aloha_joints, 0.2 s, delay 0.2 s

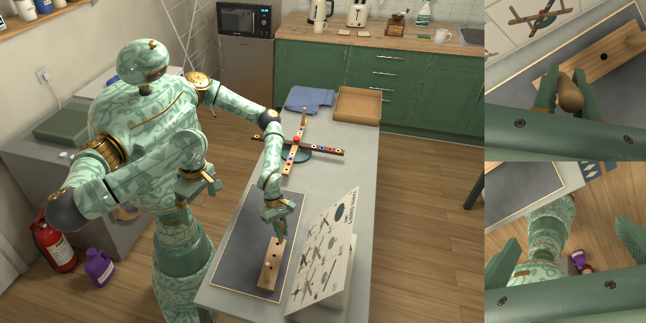R joints 119 48 -93 113 -110 123 -157, 370 -224 442, 0 0 -100, 0 -100 0, 110. L joints 69 21 -90 87 72 -73 63, 513 23 133, 36 -19 -91, -50 -87 -1, 17. Torso joints 468. Base. Camera 809 -682 1127, -41 64 -65, 86 52 -3
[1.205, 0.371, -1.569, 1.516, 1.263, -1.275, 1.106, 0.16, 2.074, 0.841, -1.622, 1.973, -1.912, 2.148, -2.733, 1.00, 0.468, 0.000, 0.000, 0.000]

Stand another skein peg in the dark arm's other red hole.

[1.193, 0.655, -1.540, 1.716, 1.256, -1.294, 1.201, 0.00, 2.075, 0.840, -1.623, 1.973, -1.912, 2.148, -2.732, 1.00, 0.468, 0.000, 0.000, 0.000]
